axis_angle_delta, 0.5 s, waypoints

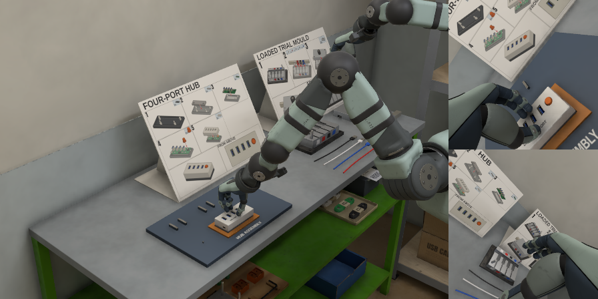R 479 36 343, 0 0 -100, 100 0 0, 81, tips 13 -10 103, 18 89 104, 3 90 105, -11 90 102. L 416 455 53, 1 0 -100, -97 -23 -1, 20, tips 13 -23 104, 20 -56 105, 5 -55 105, -8 -34 55. Camera -632 1223 938, 72 -50 -48, -57 -82 1

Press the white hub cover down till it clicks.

right position: 0.1 0.1 -0.1
left position: -0.1 -0.1 -1.3; rotation: -0.75 0.66 0.02 0.6; gripper: 0.5; thumb: 0.1 -1.3 -0.4; index: -0.1 0.6 -0.2; middle: 0.0 0.6 -0.3; ring: 0.0 0.0 -0.2
